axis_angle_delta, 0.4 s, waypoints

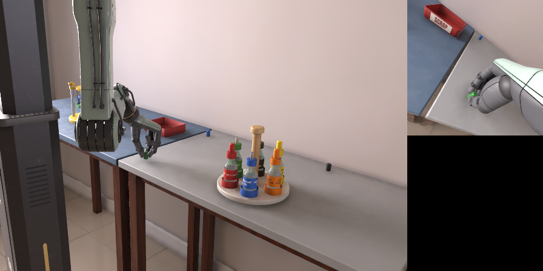R 334 263 35, 0 0 -100, 100 10 0, 4, tips 20 44 148, 31 68 150, 9 68 150, -13 49 73. Base. Camera -277 -937 561, 56 77 -32, 82 -58 4

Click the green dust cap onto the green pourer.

position: 4.3 -4.0 5.0; rotation: 0.64 -0.37 0.67 0.5; gripper: 0.0; thumb: 0.2 2.3 -1.0; index: -0.2 -1.2 -0.5; middle: -0.1 -1.3 -0.6; ring: 0.0 0.1 -0.4
base: 0.0 0.0 0.0
